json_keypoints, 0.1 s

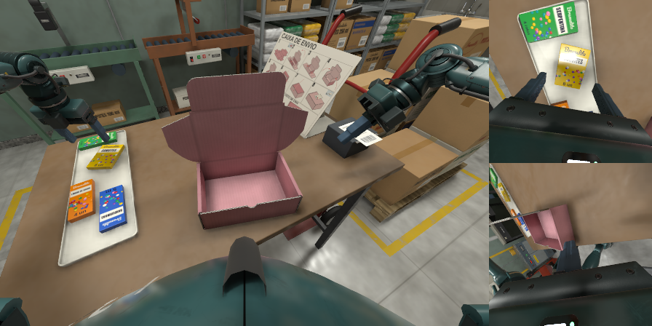R 478 -250 160, -11 63 -76, 15 -75 -64, 0. L 555 471 101, 14 1 -99, 4 -100 0, 89. Base. Head 0 46. Camera 110 0 450, 70 0 -72, 0 -100 0
{"right": {"points": [491.5, -325.6, 252.1, 476.3, -242.0, 166.8, 479.3, -257.0, 153.9]}, "left": {"points": [538.6, 470.1, 219.7, 557.3, 416.8, 100.6, 553.0, 525.8, 101.1]}, "base": [0.0, 0.0, 0.000], "head": [0.000, 0.799]}

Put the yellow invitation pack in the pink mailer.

{"right": {"points": [491.8, -325.5, 252.0, 476.5, -241.7, 166.9, 479.6, -257.0, 153.7]}, "left": {"points": [539.6, 470.1, 212.7, 558.4, 416.8, 93.6, 554.0, 525.8, 94.1]}, "base": [0.1, -0.1, 0.000]}
